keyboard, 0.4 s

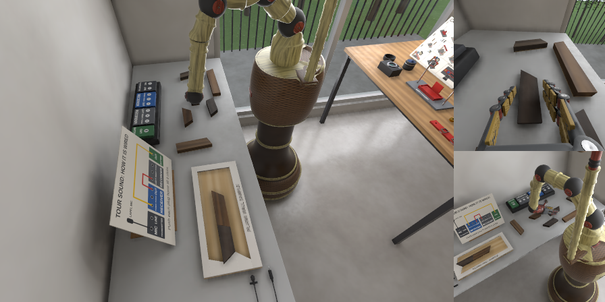R -196 923 1200, -15 59 79, 97 -6 22, 64. Base. Camera 960, 0 77 64, 100 0 0

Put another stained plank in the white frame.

> f3 x25
